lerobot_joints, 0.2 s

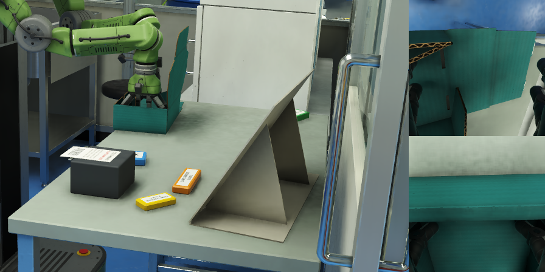R joints -19 -28 61 64 140 119 -26, 408 -82 817, 0 0 -100, -100 -9 0, 91, tips 18 -53 147, 18 54 147, -18 54 147, -18 -55 147. L joints -27 -29 50 83 96 153 51, 356 139 857, -3 35 -94, -7 93 35, 126, tips 18 74 147, 18 -73 147, -18 -74 147, -18 74 147. Torso joints 753. Base. Camera 932 -1877 1342, -18 94 -29, 98 20 6
{"right_j1.pos": -19.1, "right_j2.pos": -28.2, "right_j3.pos": 60.8, "right_j4.pos": 64.0, "right_j5.pos": 139.8, "right_j6.pos": 119.2, "right_j7.pos": -26.3, "right_grip.pos": 72, "right_thumb_x.pos": 18.0, "right_thumb_y.pos": -53.3, "right_thumb_z.pos": 147.0, "right_index_x.pos": 18.4, "right_index_y.pos": 53.7, "right_index_z.pos": 146.6, "right_middle_x.pos": -18.4, "right_middle_y.pos": 53.7, "right_middle_z.pos": 146.7, "right_ring_x.pos": -18.4, "right_ring_y.pos": -55.2, "right_ring_z.pos": 146.6, "left_j1.pos": -27.4, "left_j2.pos": -28.5, "left_j3.pos": 50.2, "left_j4.pos": 83.1, "left_j5.pos": 96.5, "left_j6.pos": 153.0, "left_j7.pos": 51.0, "left_grip.pos": 100, "left_thumb_x.pos": 18.3, "left_thumb_y.pos": 74.0, "left_thumb_z.pos": 146.9, "left_index_x.pos": 18.4, "left_index_y.pos": -73.1, "left_index_z.pos": 147.1, "left_middle_x.pos": -18.4, "left_middle_y.pos": -74.2, "left_middle_z.pos": 146.7, "left_ring_x.pos": -18.4, "left_ring_y.pos": 74.1, "left_ring_z.pos": 146.6, "t1.pos": 753.2, "forward.pos": 0.0, "left.pos": 0.0, "turn_left.pos": 0.0}

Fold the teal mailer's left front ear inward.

{"right_j1.pos": -19.1, "right_j2.pos": -28.2, "right_j3.pos": 58.9, "right_j4.pos": 64.1, "right_j5.pos": 141.1, "right_j6.pos": 116.7, "right_j7.pos": -24.6, "right_grip.pos": 73, "right_thumb_x.pos": 18.0, "right_thumb_y.pos": -53.3, "right_thumb_z.pos": 147.0, "right_index_x.pos": 18.4, "right_index_y.pos": 54.9, "right_index_z.pos": 147.8, "right_middle_x.pos": -18.4, "right_middle_y.pos": 54.6, "right_middle_z.pos": 147.0, "right_ring_x.pos": -18.4, "right_ring_y.pos": -57.3, "right_ring_z.pos": 146.8, "left_j1.pos": -29.3, "left_j2.pos": -29.1, "left_j3.pos": 50.7, "left_j4.pos": 83.2, "left_j5.pos": 95.9, "left_j6.pos": 154.5, "left_j7.pos": 51.8, "left_grip.pos": 100, "left_thumb_x.pos": 18.3, "left_thumb_y.pos": 73.9, "left_thumb_z.pos": 147.0, "left_index_x.pos": 18.4, "left_index_y.pos": -74.4, "left_index_z.pos": 146.5, "left_middle_x.pos": -18.4, "left_middle_y.pos": -73.7, "left_middle_z.pos": 146.5, "left_ring_x.pos": -18.4, "left_ring_y.pos": 74.0, "left_ring_z.pos": 146.7, "t1.pos": 752.1, "forward.pos": -0.1, "left.pos": 0.0, "turn_left.pos": 0.0}
